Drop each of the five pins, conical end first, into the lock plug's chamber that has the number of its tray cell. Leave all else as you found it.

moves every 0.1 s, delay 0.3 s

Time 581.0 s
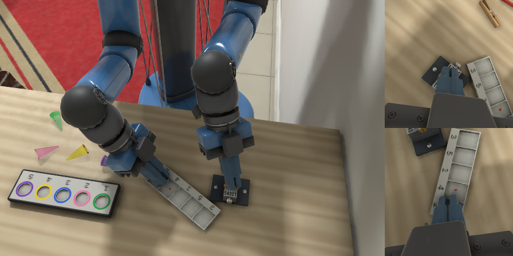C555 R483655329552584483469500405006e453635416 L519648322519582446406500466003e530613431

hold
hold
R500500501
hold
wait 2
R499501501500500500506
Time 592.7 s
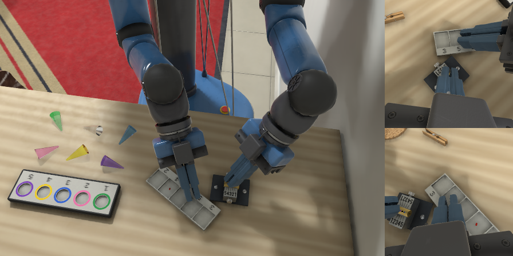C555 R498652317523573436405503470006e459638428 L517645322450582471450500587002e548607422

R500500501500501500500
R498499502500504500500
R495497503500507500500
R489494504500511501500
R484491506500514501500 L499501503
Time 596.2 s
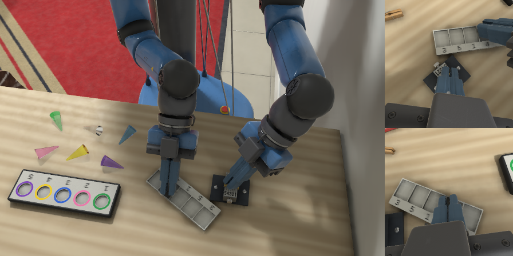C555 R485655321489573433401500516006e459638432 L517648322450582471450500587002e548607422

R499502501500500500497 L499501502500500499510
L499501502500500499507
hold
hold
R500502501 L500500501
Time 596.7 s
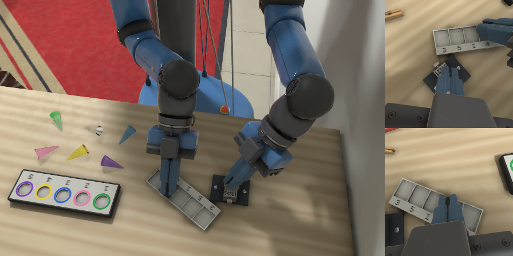C555 R485655321489573433401500516006e459638432 L517648322451582471450500587002e547607422

hold
hold
hold
R499498501 L499496502
R499494501501500499500 L499493502
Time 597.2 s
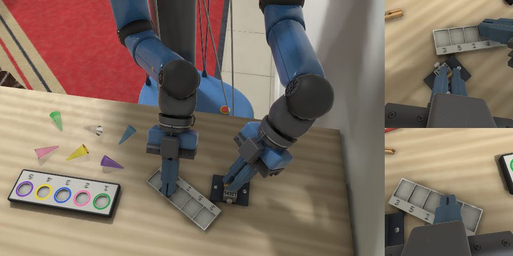C555 R485655321489573433401500517002e459638432 L517648322451582471450500587009e547607422

R500493500503501496500 L499492502498500500500
R501494500506502493500 L500492502497500501500
R504494498509504490500 L501493502496501501500
R506494496511505488500 L503492500494501501500
R510494494512505488500 L504492498493500501500
R513494493512505487500 L505492497493500501500
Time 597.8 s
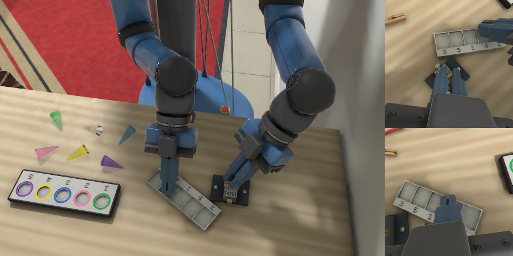C555 R486652321493578438402506519002e461637426 L517644322450581469450502587009e548608423

R517494492512505487500 L506492497494501501500
R519494491511505487500 L506493497494501501500
R521494490511505487500 L507493496494500501500
R522495490512505487500 L507494495494500501500
R524495490512505487500 L507494494493501500500
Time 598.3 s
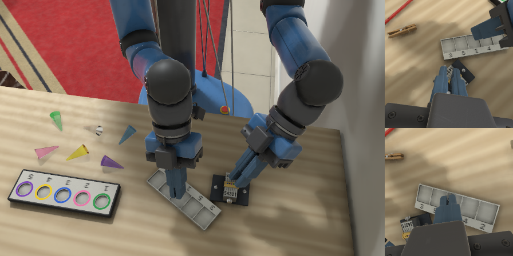C555 R493648317508590457408523532002e465632410 L520640320448576460451512586009e550611425

R525496490512505487500 L507495494493501500500
R525496490511505487500 L507496494494500501500
R525496490511505486500 L507496494494500501500
R524496491511505486500 L507497494494501501500
R523496492512505487500 L506498494493501501500
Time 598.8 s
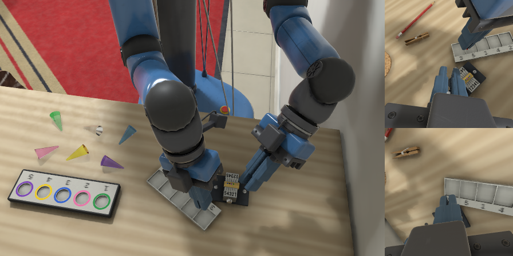C555 R507646310527593476419535547002e468624395 L524637316447570452452522585009e552611426

R522497494512505487500 L505499494493500501500
R520497495511505486500 L504499495494500501500
R517497497511505486500 L502500495494501501500
R515497499511505487500 L501501496494501501500
R512498500510504488500 L500502497494500501500
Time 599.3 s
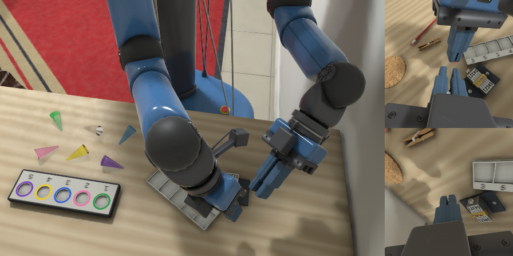C555 R520644305548587494434541563002e469616385 L528636311445562444452531582009e554612426

R508498502509504489500 L498502498495500501500
R504498503507503492500 L498501499496500500500
R502498503504502495500 L498500500497500500500
R501499502502501497500 L498500502
R500500502
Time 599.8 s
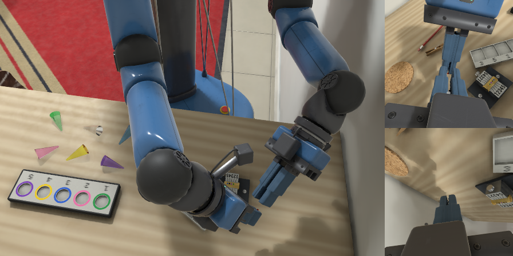C555 R527643304566575505449540576002e468613381 L528636308444556439452538579009e554612427

L499500502
hold
hold
L497500500
L495501498
L495502498
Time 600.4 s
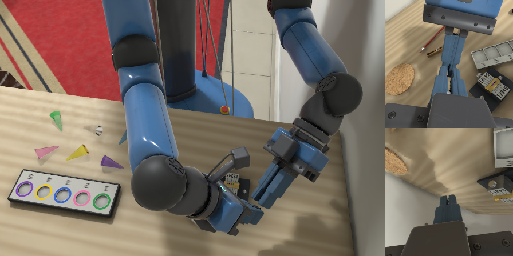C555 R527642305569572506452540578002e468613381 L528637308444555438452539578009e554613427

L497502499
L498501501
L498500502
hold
hold
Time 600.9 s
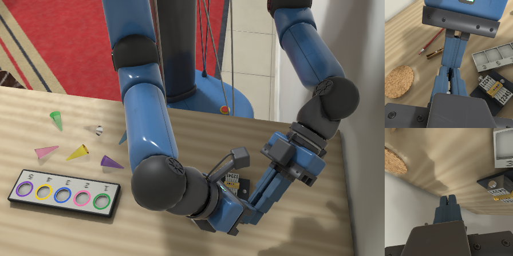C555 R527643304569572506452540578002e468613381 L527638306444555438452539578009e554611426

L499500502500500500497
hold
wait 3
L498500502499501500497
hold
L499500502500500500500
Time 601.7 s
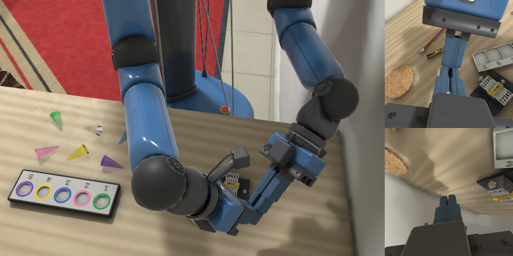C555 R527643304569572506452540578002e468613381 L527638306444555438452539578003e554611426

hold
hold
L499500501500500500509
hold
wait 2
L498500502
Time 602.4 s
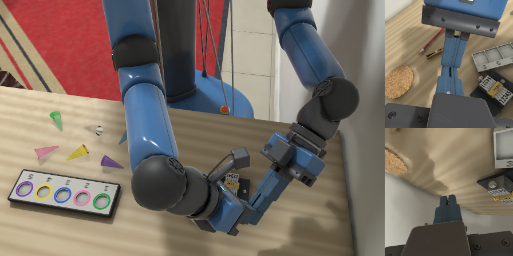C555 R527643304569572506452540578002e468613381 L527638306444555438452539578001e554611426

hold
hold
R500499503500500500506
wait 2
R500500503
hold
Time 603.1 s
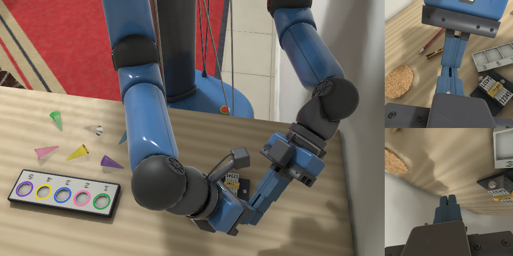C555 R527642304569573505452540578002e468613381 L526638306444555438452539578002e554611426

hold
R499501501 L500499503
R497502500500499499500 L501497505
R494503500497499498500 L502496507502500500500
R491504501494498496500 L501496510506500501500
R484507506490496494500 L496497514509500502500
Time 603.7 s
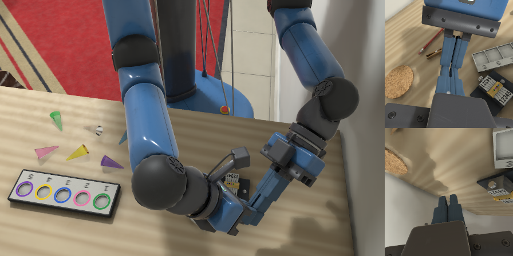C555 R527643304569572506452540578006e467613381 L527637307444555438452539578002e554611426

R477509511488495493500 L491499518511500502500
R472509517488494493500 L486502522512500502500
R470508521488494493500 L482505523512500502500
R471507523487494493500 L481509521511501502500
R473507522487494493500 L481512519511501502500
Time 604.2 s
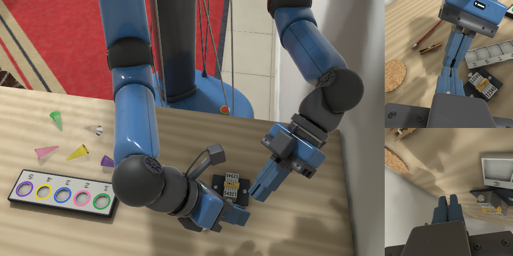C555 R519646307575566500451556567006e461621390 L525636313442562446450526583002e553612427

R479505518489495494500 L485514515511500502500
R486503513491496494500 L490514510510500502500
R493502507493496495500 L494511506507500501500
R497501503495497497500 L497508504505500501500
R499500502
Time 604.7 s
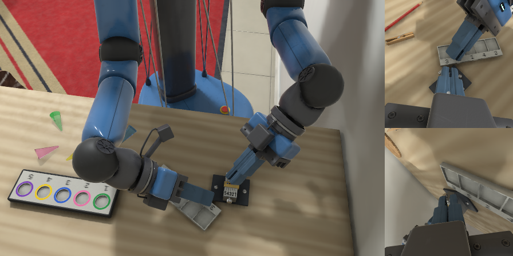C555 R505649317583555494454575547006e454630403 L516642322440569460450506586002e550613427

L500501502
hold
hold
hold
L499501502
L499503502
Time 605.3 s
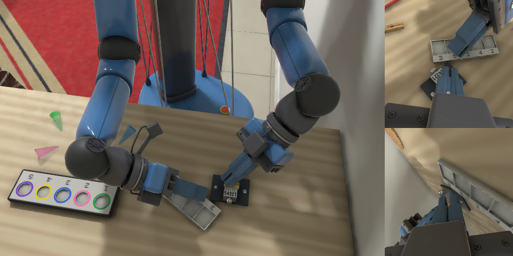C555 R504650318585552493455579541006e453630404 L515645323439571465450500587002e550612426

hold
L500502503
hold
hold
hold
hold
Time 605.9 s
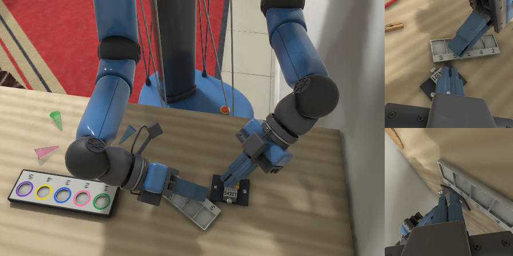C555 R504650318585552494455579541006e453630404 L515646323439571465450500587002e550612426

hold
L499499502
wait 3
L499501503
hold
L500502503
L500502502
hold
L499501502
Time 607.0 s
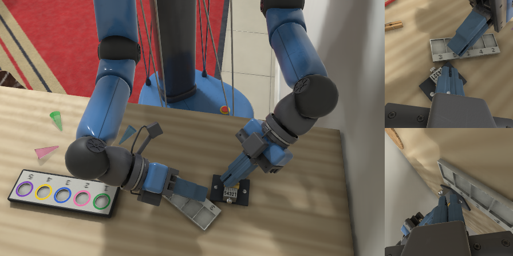C555 R504650318585552494455579541006e453630404 L515647323439571465450500587002e550612427

hold
hold
hold
L499500503500500500510
L499500503500500500507
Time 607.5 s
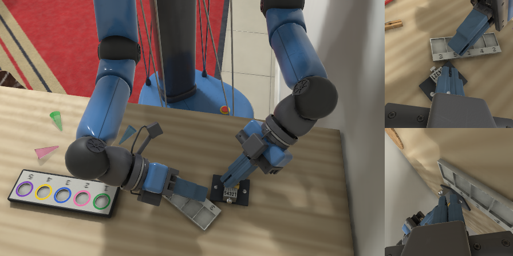C555 R504650318585552494455579541006e453630404 L515647323439571465450500586002e550612427

hold
L500500502
hold
hold
hold
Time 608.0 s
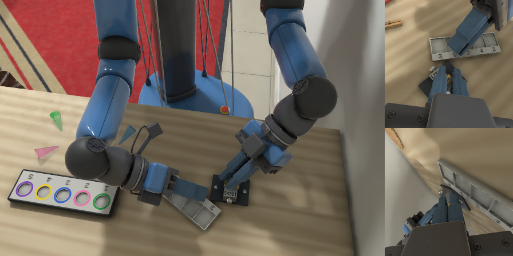C555 R504650318585552494455579541006e453630404 L515647323439571465450500586008e550612427

L499500502
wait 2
R499500501499500500534 L499496502
L500492502500500499531
R498498501 L500487502502500496500
R496494501 L500482502504500493500
R490485500 L500474503506500489500
R485477499 L501468504507500487500
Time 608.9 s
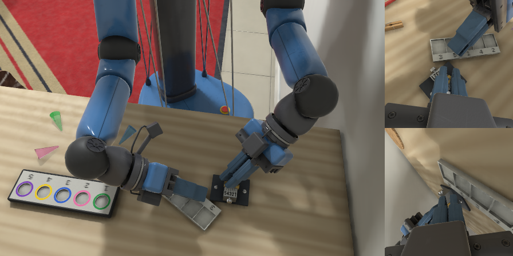C555 R504650318585552493455580540020e453630404 L515645323440572465450500586009e549611426

R482471498 L502467504508500486500
R481470498 L503470504509501485500
R484475498 L502476504508501486500
R489482499 L502484504507500488500
R493490500 L501492503505500491500
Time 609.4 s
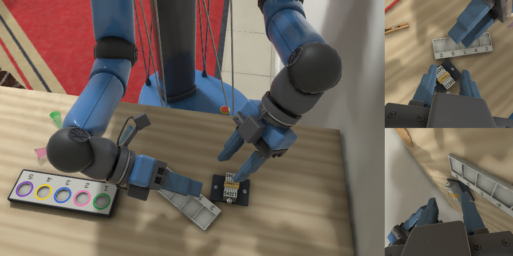C555 R497639317585552493455580540040e450628400 L516630324457587475450500586040e544600417

R497496501 L500497503503500494500
R499499501
hold
L500500502
hold
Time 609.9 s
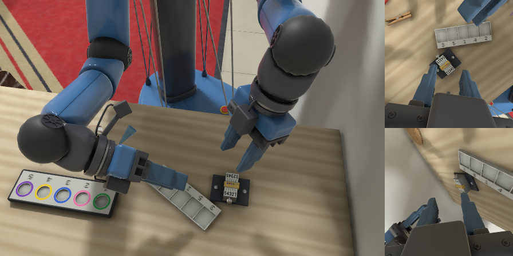C555 R492632316585552493455580540040e449627398 L517624324473595484450500587040e540592412

hold
hold
hold
hold
hold
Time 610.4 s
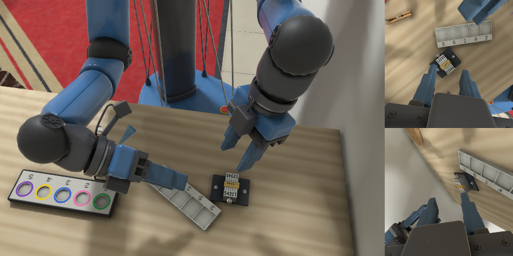C555 R492632316585552493455580540040e449627398 L517624324473595484450500587040e540592412

hold
hold
hold
hold
hold
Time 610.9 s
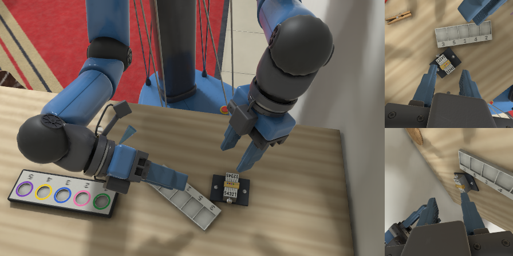C555 R492632316585552493455580540040e449627398 L517624324473595484450500587040e540592412

done
